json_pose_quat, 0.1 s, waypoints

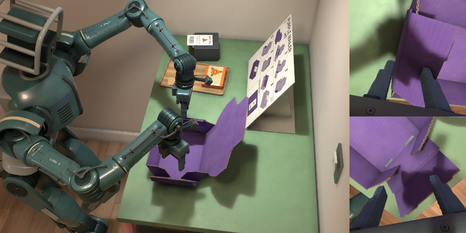R 518 -161 156, 0 6 -100, 82 -57 -4, 66. L 520 104 126, 0 -10 -99, 0 -99 10, 40. Base. Camera 713 -1127 1391, -13 68 -72, 99 15 -3
{"right": {"position": [0.518, -0.161, 0.156], "rotation": [0.027, -0.887, -0.461, -0.014], "gripper": 0.066}, "left": {"position": [0.520, 0.104, 0.126], "rotation": [0.052, 0.999, 0.002, -0.001], "gripper": 0.040}, "base": [0.000, 0.000, 0.000]}

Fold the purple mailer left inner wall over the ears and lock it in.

{"right": {"position": [0.519, -0.148, 0.148], "rotation": [0.018, -0.811, -0.585, -0.013], "gripper": 0.077}, "left": {"position": [0.520, 0.104, 0.125], "gripper": 0.041}}
